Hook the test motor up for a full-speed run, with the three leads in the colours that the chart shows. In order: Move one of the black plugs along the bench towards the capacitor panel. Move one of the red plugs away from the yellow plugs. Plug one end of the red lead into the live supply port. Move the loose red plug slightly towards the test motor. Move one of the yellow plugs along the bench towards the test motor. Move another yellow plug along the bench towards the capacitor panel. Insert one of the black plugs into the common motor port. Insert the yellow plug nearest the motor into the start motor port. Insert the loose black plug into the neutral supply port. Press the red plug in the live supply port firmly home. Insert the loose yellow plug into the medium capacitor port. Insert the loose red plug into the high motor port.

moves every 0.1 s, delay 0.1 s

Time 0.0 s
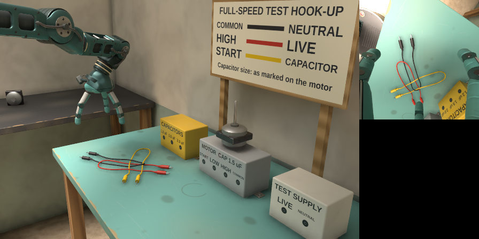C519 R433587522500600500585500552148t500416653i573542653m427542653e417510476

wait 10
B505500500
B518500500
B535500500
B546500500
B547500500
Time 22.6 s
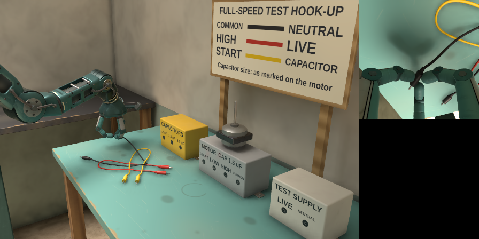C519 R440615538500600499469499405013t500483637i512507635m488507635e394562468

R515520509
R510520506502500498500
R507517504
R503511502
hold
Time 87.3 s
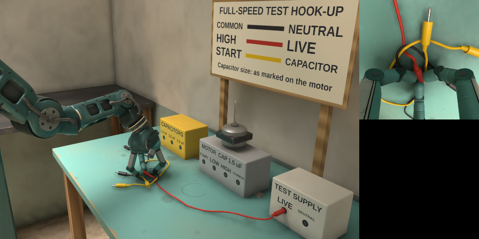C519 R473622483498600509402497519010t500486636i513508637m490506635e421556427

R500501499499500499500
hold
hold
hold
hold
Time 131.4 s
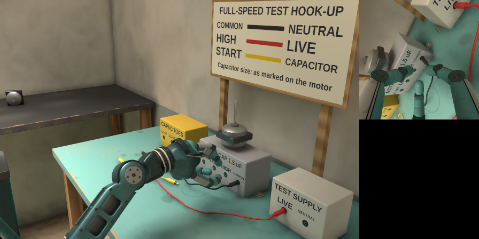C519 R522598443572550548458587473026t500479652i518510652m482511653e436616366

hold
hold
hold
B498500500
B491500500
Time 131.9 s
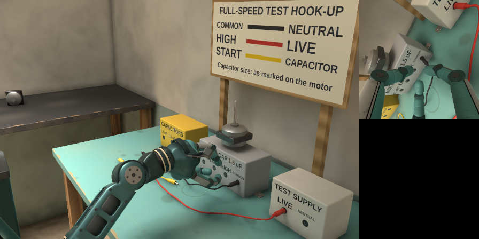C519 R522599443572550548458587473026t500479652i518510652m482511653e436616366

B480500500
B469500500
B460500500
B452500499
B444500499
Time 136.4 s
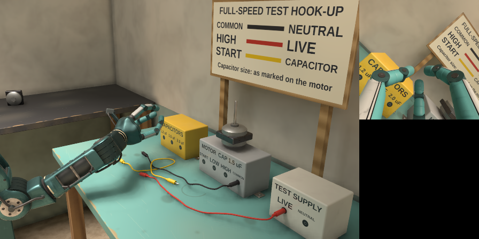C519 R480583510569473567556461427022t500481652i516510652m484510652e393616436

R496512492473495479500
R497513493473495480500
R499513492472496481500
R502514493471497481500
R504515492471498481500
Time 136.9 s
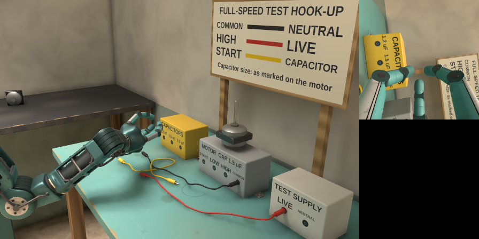C519 R478590507554487583537415463022t500481652i516510652m484510652e398614435

R505514492471498481500
R507513492471499481500
R509512493471499482500
R510512493471500482500
R511509492470500483500
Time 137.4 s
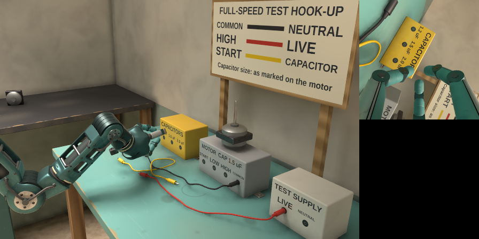C519 R482598503551513585504401513022t500481652i517510652m484510652e402611437

R511508492469500483500
R512507492469501484500
R511507492469501485500
R510506492468500486500
R509505491468500487500
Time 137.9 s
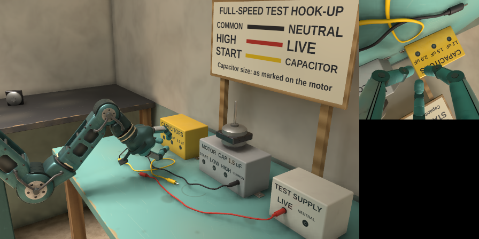C519 R488602498559540570477425562022t500481652i517510652m484510652e404608444

R507504491468500489500
R505504491467499490500
R503504491466499492500
R500505491465499493500
R499504491466499495500
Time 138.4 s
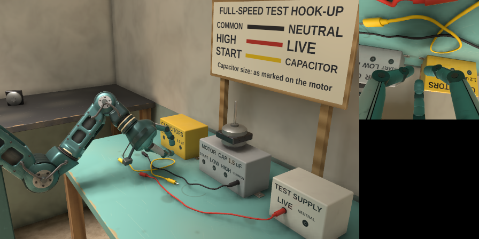C519 R491606493567562541465477591022t500480652i517510652m484510652e404606453

R498504490466499497500
R496504490465499499500
R494505490465498500500
R494505491466498501500
R493505490466498502500
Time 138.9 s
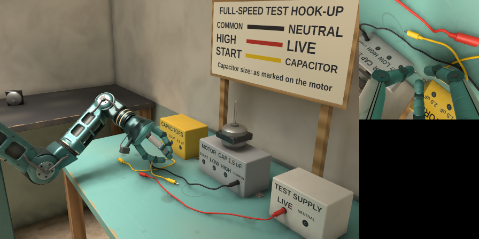C519 R489608487569573501462536585022t500480652i517510652m484510652e401604460

R493505490466499504500
R493506491468499505500
R495503494480500503500
hold
hold
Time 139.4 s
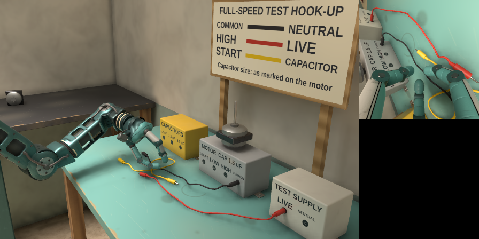C519 R486610482565568466458569558022t500480652i517510652m484510652e399603464

R500501500
R500501500499500500500
R498504497490500503500
R496507494482500505500
R497510493482500505500
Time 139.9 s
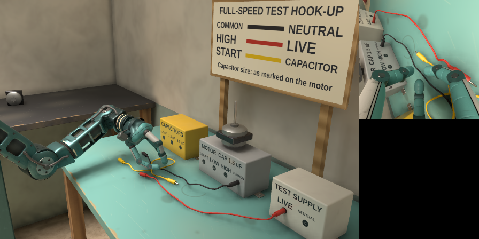C519 R485611480563566460456573552022t500480652i517510652m484510652e399603464

R498510493486500504500
R499506495
hold
R500500500500500500500
hold
hold
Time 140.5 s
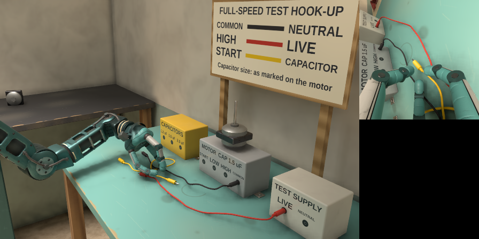C519 R485614478560562450453579539022t500481652i517510652m484510652e399603464

R516503490500499500500
R528507482
R523510484500499500500
R510510494
R501509500
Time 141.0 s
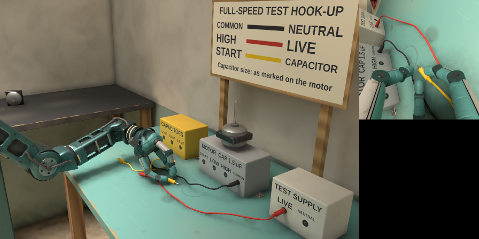C519 R493617473561562450452579539022t500481652i517510652m484510652e402602462

R499507501t500503500i498499500m502499500
R499506500t500505500i496498500m504498500
Rt500505500i496498500
R500504500t500505500i496498500m504498500
Rt500504500i496498500m504498500
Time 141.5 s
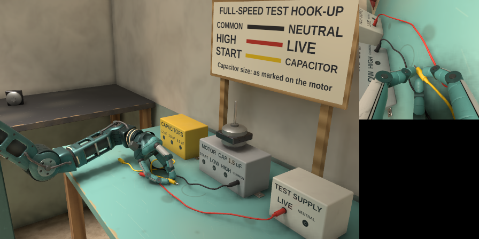C519 R492620473561561450452579539014t500485652i513508652m487508652e402602462

Rt500502499i497498499m503498499
Rt500507497i490494495m510494495
Rt500513493i483490489m517490489
Rt500515492i479488486m521488486
R501501500t500510494
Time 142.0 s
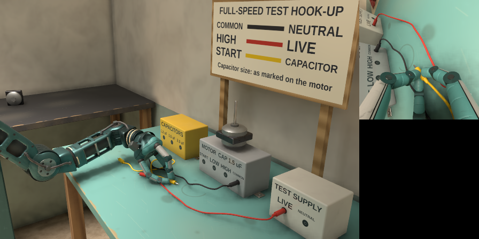C519 R492620473561561450452579539003t500496648i511506652m489506652e402603462

R501499500m520489487
R501496500t500503498
R501492500
R500485500
R499482500
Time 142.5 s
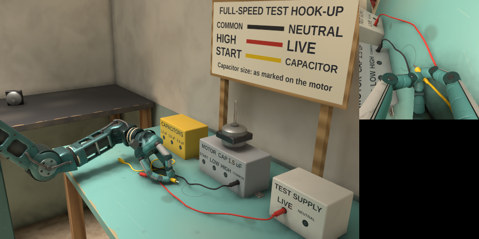C519 R493618473561562450452579539000t500500646i511506652m489506652e402602462

R499487500
R500495500
hold
hold
R500497499500494497500
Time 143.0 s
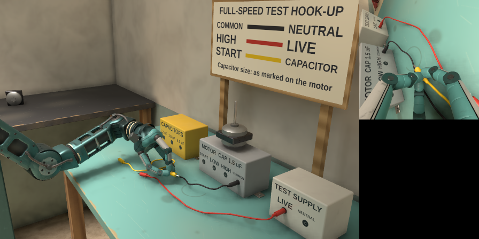C519 R493613473561562450452579539000t500500646i511506652m489506652e402602462

R499493498500487494500
R498492496500481492500
R498493496499477490500
R498493496499474488500
R499493496499474487500
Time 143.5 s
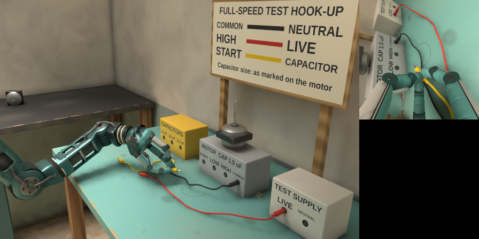C519 R493610472580553471453585524000t500500646i511506652m489506652e394611452

R501491496500474488500
R502491497499474488500
R503492498499475489500
R504494499499477491500
R506495501499478494500
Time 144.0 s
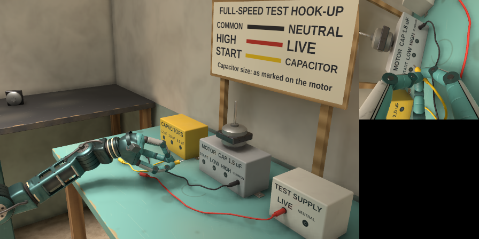C519 R494605472593535511465593504000t500500646i511506652m489506652e380619435

R507496502498479495500
R507498503497482497500
R507500503496485499500
R509500504495485501500
R511502505494483503500
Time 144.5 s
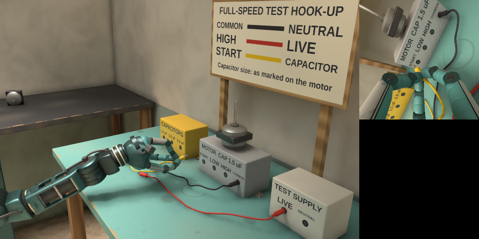C519 R497604474587531539471595489000t500500646i511506652m489506652e381620430

R514506506492484508500
R515507507490486511500
R515508508490492512500
R513509509492498512500
R511508509495502511500
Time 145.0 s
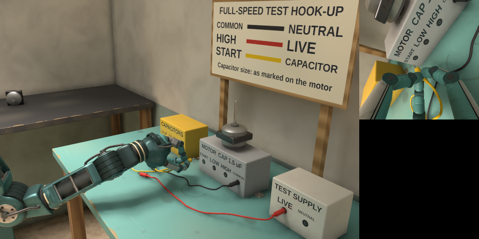C519 R504608478570550550461586468000t500500646i511506652m489506652e394616430

R509507507497504509500
R508505506498504506500
R507503505498503504500
R504501503498502502500
R501500501499501501500
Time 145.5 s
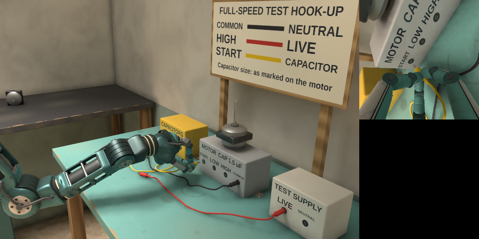C519 R509611481566562543449579466000t500500646i511506652m489506652e401612434

hold
hold
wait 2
R503500503
R507500505
R508500505
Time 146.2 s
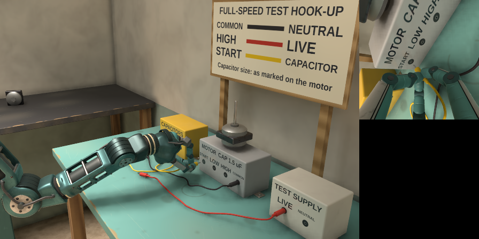C519 R509611481566562542448578466000t500500646i511506652m489506652e402612434

R507500504
R506499504
R505499504
R505499503
R506499504
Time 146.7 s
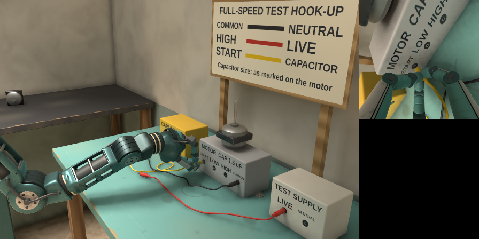C519 R512611483566562542448578466000t500500646i511506652m489506652e405610436

hold
Ri481489488
hold
hold
R503499502501500500500t500507496i476486482m524486482
R505499503t500514490i467481471m533481471
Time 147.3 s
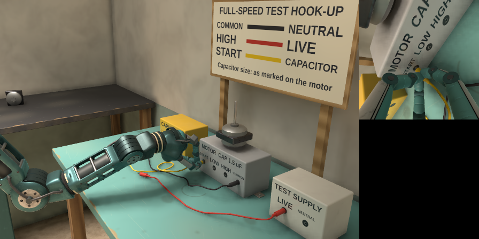C519 R513611484566562542448578466000t500500646i510506651m490506651e406609436

R506499504t500515489i466480470m534480470
R507499505i466480469m534480469
R507498505
R507498505
R506498504
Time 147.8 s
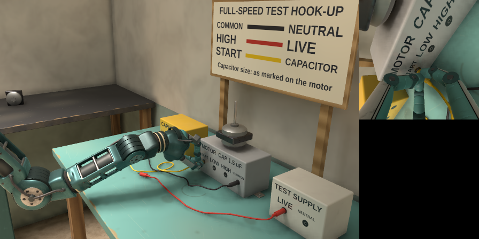C519 R515611485565563543447578466000t500502645i510506651m490506651e408608437

R505498504
hold
hold
R501499501i466481470
R500499501t500505495i474485479m526485479
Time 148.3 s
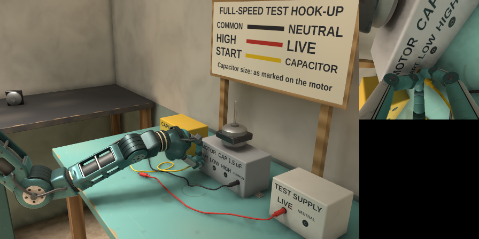C519 R516611486565563543447578466000t500503645i510506651m490506651e409608437

Rt500489503i492496494m508496494
R499499500t500478507i507504500m493504500
R496501498502500497500t500478507i509505501m491505501
R492504496503500495500i510506502m490506502
R491505494504499494500t500490504i506503502m494503502
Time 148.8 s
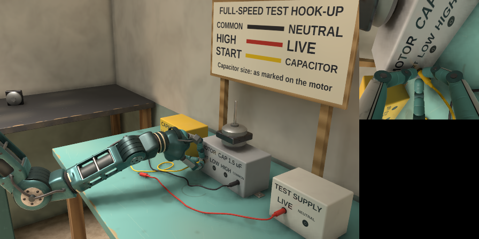C519 R515611485567560544449580468017t500485650i515509651m485509651e407608437

R491505494504499494500t500493503i502501501m498501501
R491505493503499494500t500499501
R491505493503500495500
R494503495502500497500
Ri499500500m501500500
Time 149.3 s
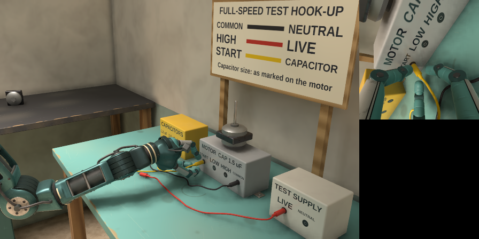C519 R511613482572551548458586472027t500478653i519511653m481511653e400613434

hold
hold
R500503501
R500505501t500504500i497498500m503498500
R500504501t500506500i495497500m505497500
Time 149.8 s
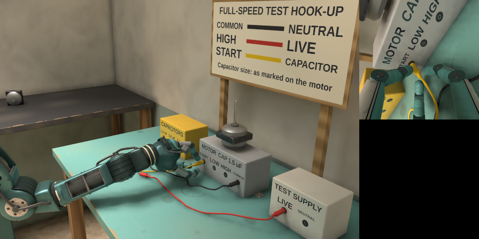C519 R510614482572550548458586472026t500478653i518511653m482511653e399613433

Rt500506500
Rt500501500i495497500m505497500
R500501500t500499499i495497500m505497500
Rt500499499i495497500m505497500
Ri495497499m505497499
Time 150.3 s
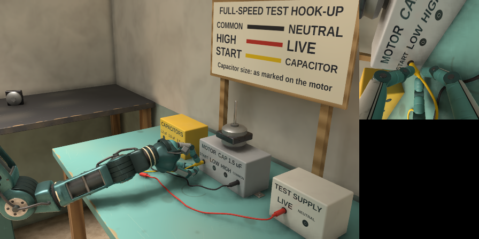C519 R510615482572550548458586472014t500481653i511507653m489507653e399613433

Ri495497500m505497500
Ri495497500m505497500
Rt500502499i499499499m501499499
Rt500513495i486492490m514492490
Rt500523488i474485478m526485478
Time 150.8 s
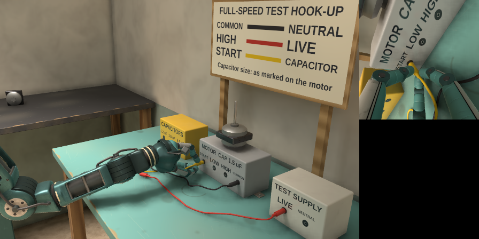C519 R510615482572550548458586472008t500481653i508504653m492504653e399614433

Rt500530482i467481468m533481468
R501501500i468481469m532481469
R502502501500500500500i469482470m531482470
R503503502i469482471m531482471
R504503503
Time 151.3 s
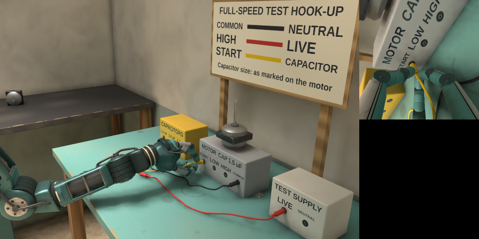C519 R511614482573549548459587473002t500483652i505503651m495503651e399613433

R505502504
R507502505
R508502505
R509502506
R510502507
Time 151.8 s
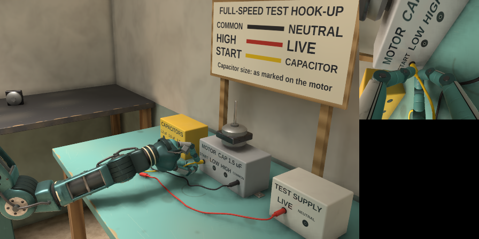C519 R511614482573549548459587473002t500483652i505503651m495503651e400613434

R511502507
hold
hold
R505501504t500527483i470483472m530483472
R501501501t500521489i478488482m522487482
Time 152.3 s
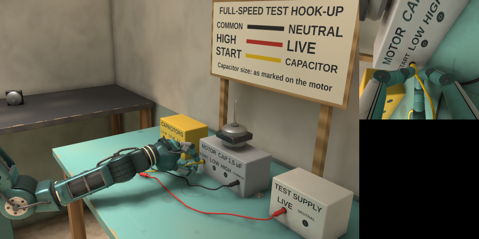C519 R511614482573549548459587473002t500483651i505503651m495503651e400613434

R501501501t500507496i497498495m503498495
R500500501t500497500i512507501m488507501
R499499500t500496501i514508502m486508502
R498499499t500496502i514508503m486508503
Rt500497501i507504502m493504502
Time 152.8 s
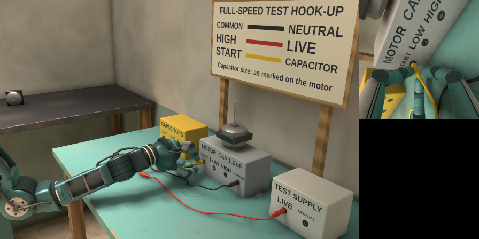C519 R510614483572550548459587472020t500480652i515509651m485509651e399613433

Rt500499500i501501500m498501500
Ri499499500
Rm501499500
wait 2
R500503499500501500500
R500505499t500503500i498499500m502499500
R500505499t500505500i496498500m504497500
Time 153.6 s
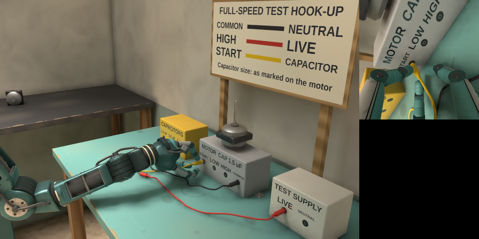C519 R510614482572550548458587473026t500479652i518511652m482511653e399614433

Ri496497500
Rt500499500i496497500m505497500
Ri495497500m505497500
Rm505497500
Ri495497500m505497500
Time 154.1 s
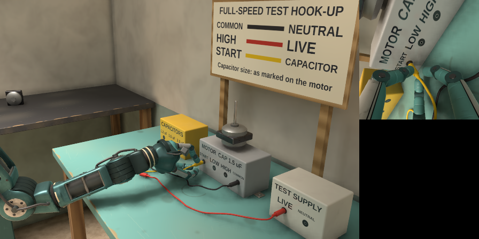C519 R510615482573550547458587473017t500480653i513508653m487507653e398614433

Ri495497500m505497500
Ri495497500m505497500
Ri495497500m501499500
Rt500505498i494497496m507496496
Rt500513494i486492490m516491489
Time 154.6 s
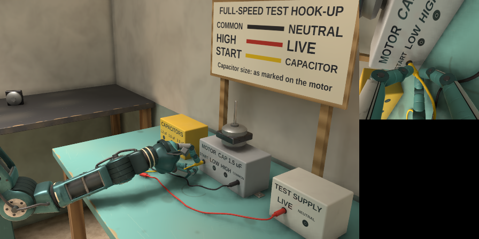C519 R510615482573550547458587473009t500479653i507504653m492505654e398614433

Rt500519490i480488483m523487482
Rt500522489i476486481m526485480
Rt500522489i476486480m526485479
R501501501t500525487i474485477m529483475
R502501501t500527484i471483473m532482471
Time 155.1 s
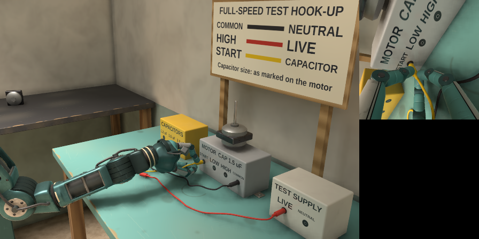C519 R510615482573549547459587473003t500482652i504502650m494503652e398614433

R503501502t500528483i470483471m533481469
R505502503
R506502504i471483472
R507502505t500527484
R508502505
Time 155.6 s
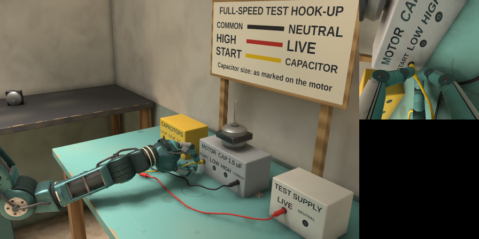C519 R511614482573549548459587473002t500483651i503502650m494503652e399613434

R508502506
R509502506
R510502507
hold
hold
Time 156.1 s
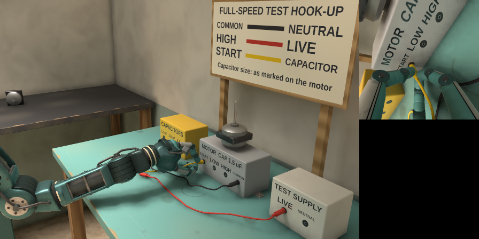C519 R511614482573549548459587473002t500483651i503502650m494503652e400613434

R508501506
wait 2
R507501506
hold
R508502507
hold
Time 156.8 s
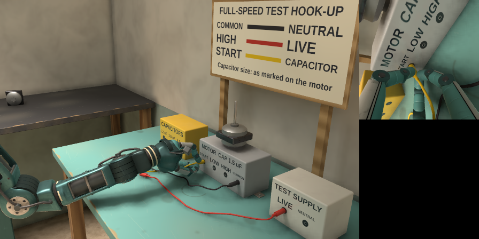C519 R512615483573549548459587473002t500483651i503502650m494503652e400613434

R508502507
hold
hold
R503500504m532481470
R500500502t500520490i480488482m524486480
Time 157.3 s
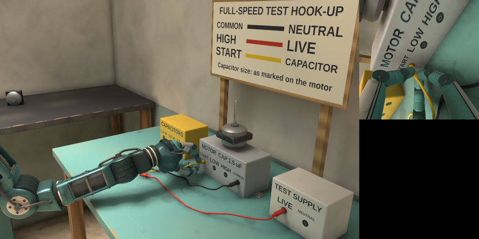C519 R512615483573549548459587473002t500483651i503502650m494503652e401613434

R499500501t500507497i499499496m504497494
Rt500497501i513508502m490506500
R499499501t500496502i516509503m487508501
R498499500i516509503m487508502
R498496499t500497501i507504501m493504501
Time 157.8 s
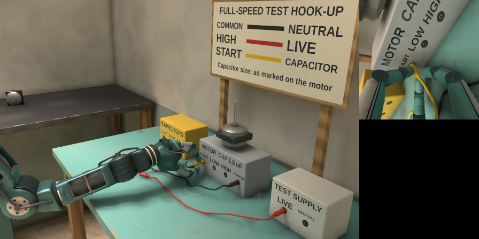C519 R512614483573550548458587473020t500480652i515509652m485509652e400613434

R497492497t500499500m498501500
R494484495i499499500
R489478492t500501500m501499500
R481471488
R476469485
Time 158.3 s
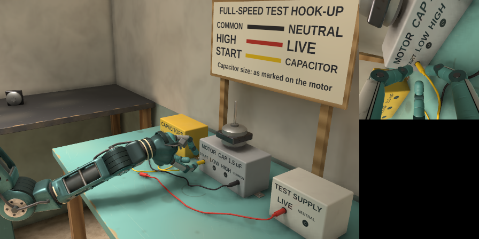C519 R508607480573550547458587473027t500479653i519511652m481511652e398614433

R482478489
hold
R499499500
hold
hold
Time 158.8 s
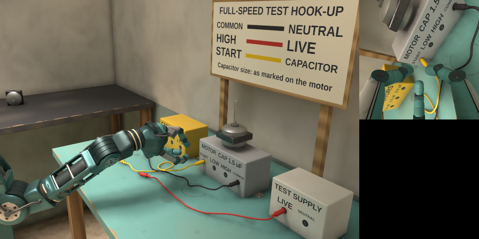C519 R502600477573550547458587473026t500479653i519511652m482511652e395615431

B501500500
B509500500
B523500500
B539500500
B551500499
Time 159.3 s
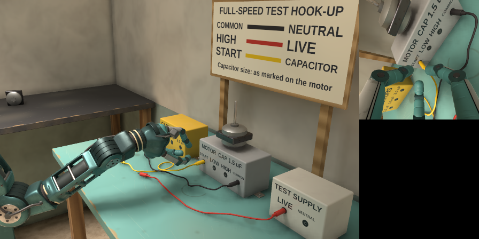C519 R505599473573550547459587472026t500479653i519511652m482511652e397615428

B557500499
B556500499
B548500500
B536500500
B519500500
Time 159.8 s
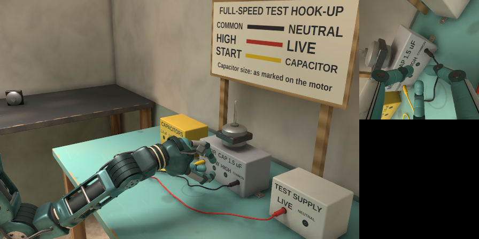C519 R520600448573550547458587473026t500479653i519511652m482511652e412615405

hold
hold
hold
hold
hold
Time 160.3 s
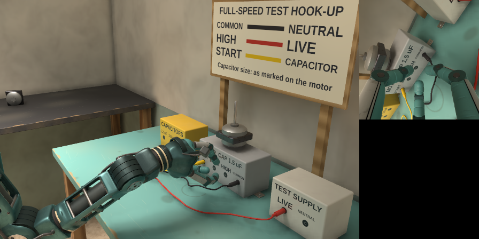C519 R521600447573550547458587473026t500479653i519511652m482511652e414615401

hold
hold
R498499501501499500500t500501500
R495496498507496502500t500503499i498499499m502499499
R491493496515493504500t500508497i491495496m509495496
